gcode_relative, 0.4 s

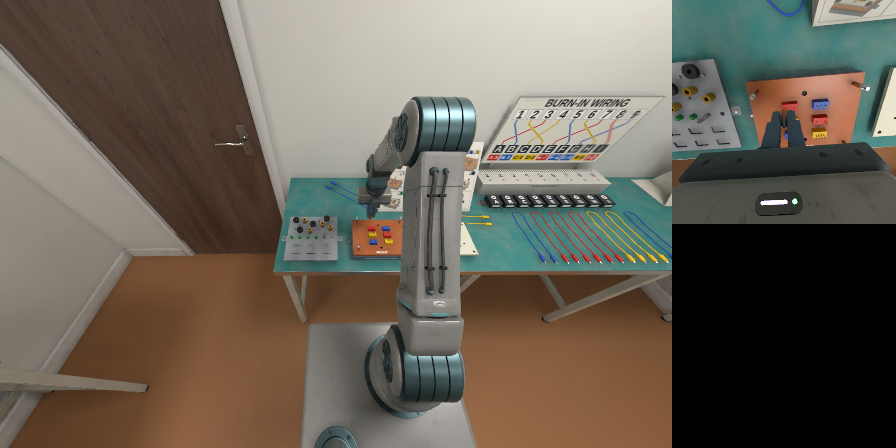R 576 6 923, 0 0 -100, -1 -100 0, 8. Base. Camera -1 149 1571, 63 -1 -78, -1 -100 0

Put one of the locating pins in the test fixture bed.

G91 G1 X6.7 Y-33.2 Z-39.6 A0.0 B0.0 C0.0 S0.0
